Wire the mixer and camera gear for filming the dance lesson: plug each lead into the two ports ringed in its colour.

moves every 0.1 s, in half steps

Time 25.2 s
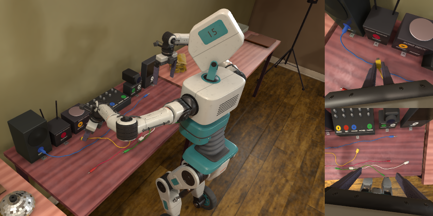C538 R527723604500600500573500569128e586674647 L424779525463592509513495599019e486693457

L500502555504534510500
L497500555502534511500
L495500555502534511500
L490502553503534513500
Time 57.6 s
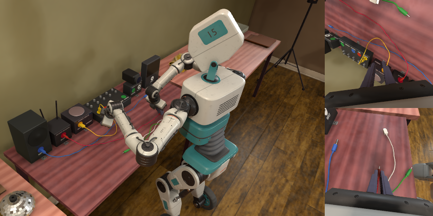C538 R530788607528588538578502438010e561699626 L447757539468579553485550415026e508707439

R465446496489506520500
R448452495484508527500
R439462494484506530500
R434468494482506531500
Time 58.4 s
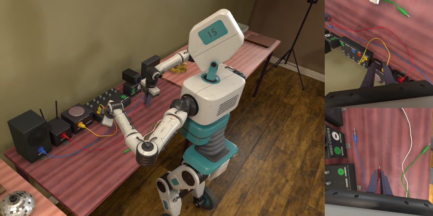C538 R503773604490599512567516427010e569691638 L447757539468579552485550415026e508707439

R428480491479506531500
R427482492480508528500
R427482492480508528500
R428484493478506530500
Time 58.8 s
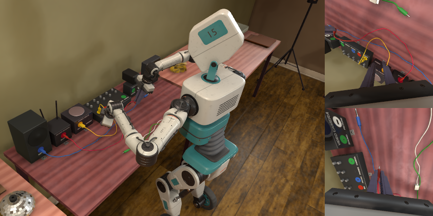C538 R487769602468595498559518421010e572694641 L447757539468579552485550415026e508707439

R428484493478506530500
R427486492477506528500
R426488490477508528500
R427490492477508528500
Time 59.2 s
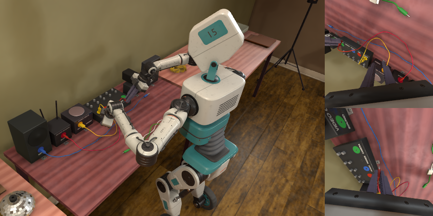C538 R471766600449585484551515415010e573701643 L447757539468579552485550415026e508707439

R427490492477506528500
R428492491475504527500
R427494489474504528500
R426500490474504528500
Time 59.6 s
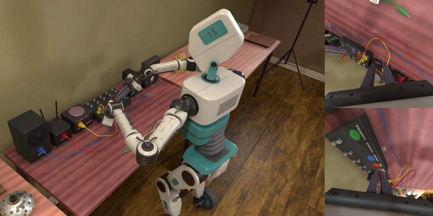C538 R455764598433568472545508411010e571711641 L447757539468579552485550415026e508707439

R427504492475504527500
R438516493477504522500
R452526494480504520500
R473526497488502513500
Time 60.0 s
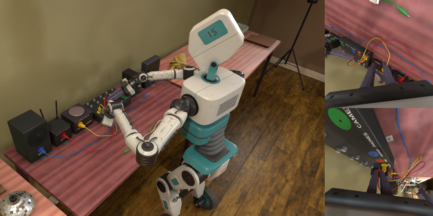C538 R442769597423552464543500410010e569725633 L447757539468579552485550415026e508707439

R492520499
R499510498
R500502497500500500500
hold
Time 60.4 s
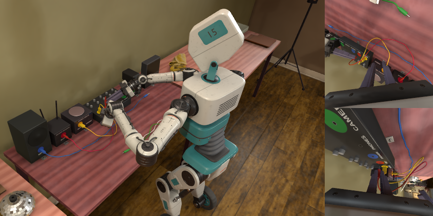C538 R442770597422550463542500409010e569728631 L447757539468579552485550415026e508707439

hold
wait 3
R500504500
R500508500
R500510500
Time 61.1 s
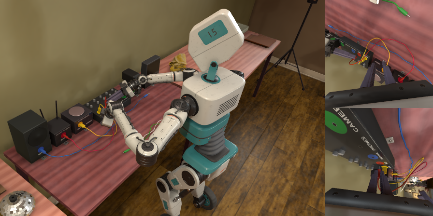C538 R442771597422551463542500409010e569728631 L447757539468579552485550415026e508707439

R498512501
R500512500
R500510500
R500510500
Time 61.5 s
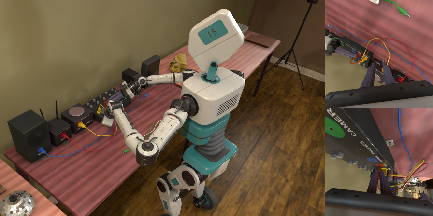C538 R442774597422551463542500409010e569730630 L447757539468579552485550415026e508707439

R500512500
R500512500
R501514502
R501516502
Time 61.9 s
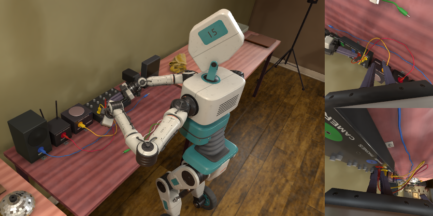C538 R442776597422550463542500409011e569731629 L447757539468579552485550415026e508707439

R503516503502500496500
R503518503
R504522505503500495500
R505524503
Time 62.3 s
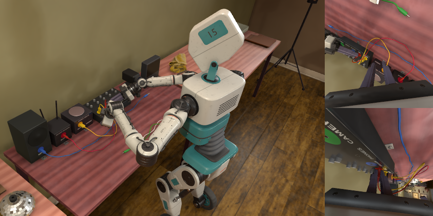C538 R442777597422550463542500409011e568732628 L447757538468579552485550415026e508707439

R507522505502500493500
R507528505503500492500
R508534506505500490500
R508538506
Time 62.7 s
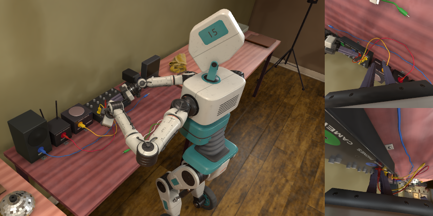C538 R442777597421550464542500409011e568732628 L447757538468579553485551415026e508707439

hold
hold
R507528505503500492500
R505516503503500495500
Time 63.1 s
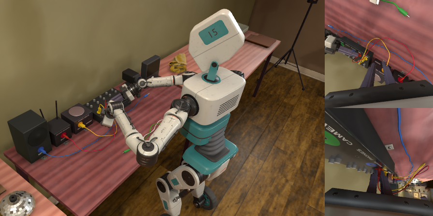C538 R442777597421549464542500409011e569733628 L447757538468579553485551415026e508707439

R501506502500500497500
R500496500500500500500
hold
R500494500
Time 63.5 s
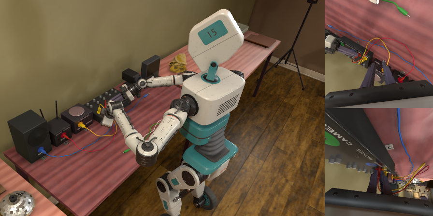C538 R442777597421550464542500409011e569732629 L447757539468579552485550415026e508707439

hold
L500500500
R500494500500500503516
R500496500
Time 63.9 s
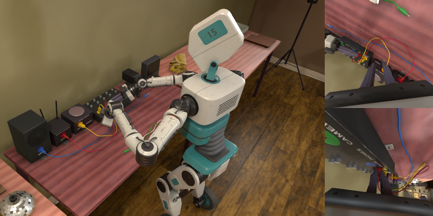C538 R442777597421550464542500409011e569732629 L447757539468579552485550415026e508707439

R500498500
hold
hold
hold
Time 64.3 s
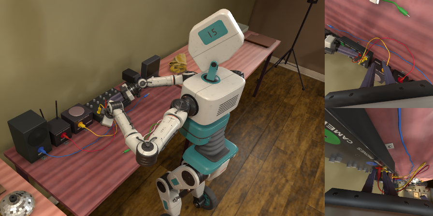C538 R442777597421549464542500409027e569732629 L447757539468579552485550415026e508707439

R500504500
hold
R503500500 L501496502
R511496504 L505482512503496495500
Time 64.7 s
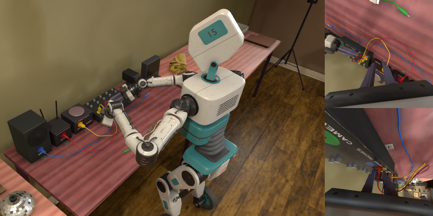C538 R442777597421549464542500409027e569733629 L447756539468579553486551415026e508707439

R522486513502500499500 L512466526507492486503
R544474526509498495500 L525460553509488479500
R564466537516498491500 L537462579512484474500
R575464546521498487500 L544474594513482473500
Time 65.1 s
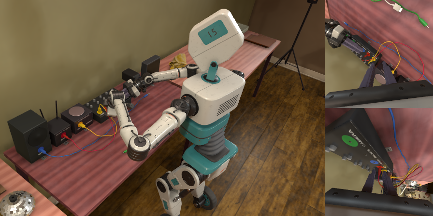C538 R453771603423555468543506410027e575726642 L453748552476579556503558419029e499706445

R579464551524496485500 L545488598514482470500
R578464554525496483500 L547498600514482470500
R580464555525496483500e542432546 L547504600512482468500
R580464555525494483500e545428540 L547508600511482470500
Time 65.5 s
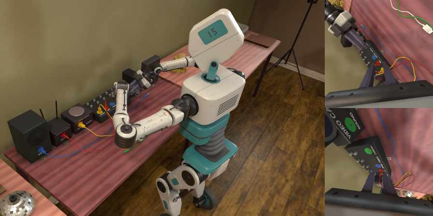C538 R470762615431569478546518413027e586711655 L464748574486579560528561426029e485703458

R577464555527494482500e545436530 L547512600511482470503e445492577
R578466557527494482500e544444526 L547514600511484470500e452486579
R578464557525494483500 L545514598511484470500e456488580
R578466557526494481500 L545518598509482468500
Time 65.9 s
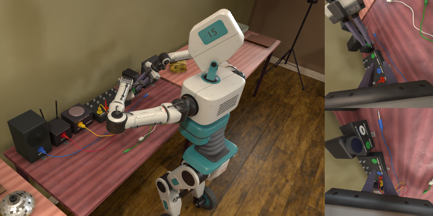C538 R487755627440580490552529420027e596698661 L474752596497577564551557435032e473701475

R578466557524492479500 L545522598508482467500
R578466557524492479500 L544524597508482469500
R577466558526492481500 L544526597508484469500
R577466558524492479500 L546528595507484468500
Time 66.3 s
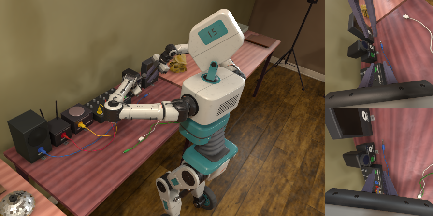C538 R504747640452588503561535429027e606688664 L484757618507573568571544445032e467703496

R577466558524494479500 L544530594505484466503
R579466558523492480500 L543534595505484466500e498524589
R579466558521492479500 L541536594504484468500
R577466558523494478500 L540542592504484468500
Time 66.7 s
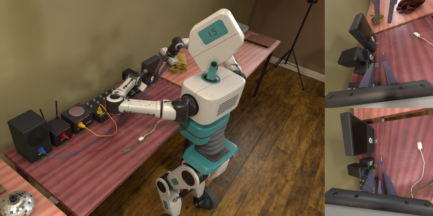C538 R521740652465592516570537438027e615681665 L495765639517568571586525456035e466708516

R573468556521494479500e536468495 L539548588504484468500
R559474544517494483500 L535556581502486466500
R544480533512496487500 L529558570502486469500
R523490517506498492500 L516552547502490477500
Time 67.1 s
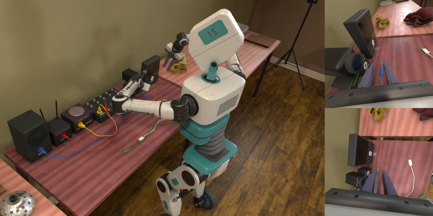C538 R533735661475593525576535445027e622676664 L503777655525563574594504465035e471720532

R507498505 L506540522501494486500
L498520507
L498506501
hold
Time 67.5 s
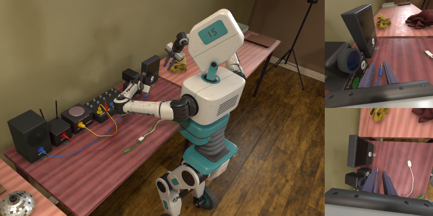C538 R533735661475594525576535445027e622676664 L503781657527561574594500466035e473724534

hold
hold
L499516498e500498500
L499534498e504510502
L500544500
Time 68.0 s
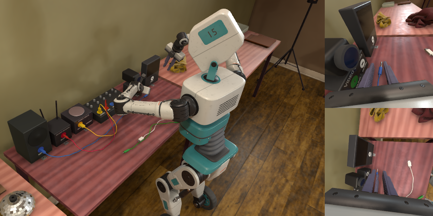C538 R533735661475594525576535445027e622676664 L503784657526562574594500467035e473725535

L500546500
L497534500
L499520498
L500510500
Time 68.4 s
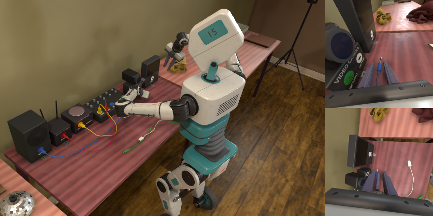C538 R533735661475594525576535445027e622676664 L503792657526561574594500466035e475730535

hold
hold
hold
L500498500500500500465
hold
L500500500
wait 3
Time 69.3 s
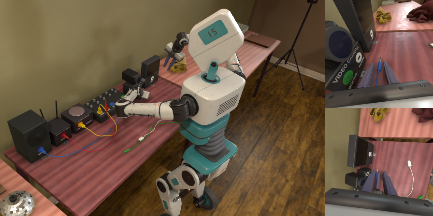C538 R533735661475594525576535445027e622676664 L503792657526561574594500467035e475730535

hold
hold
hold
hold
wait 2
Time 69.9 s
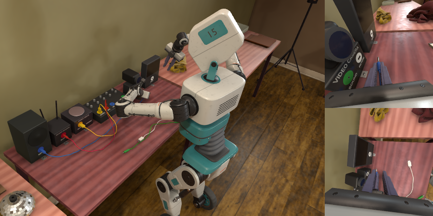C538 R533735661475594525576535445027e622676664 L503792657526561574594500467013e475730535

L502486499498500501500
L505470496495500504500
L509456489488502510500
L516450481479504516500
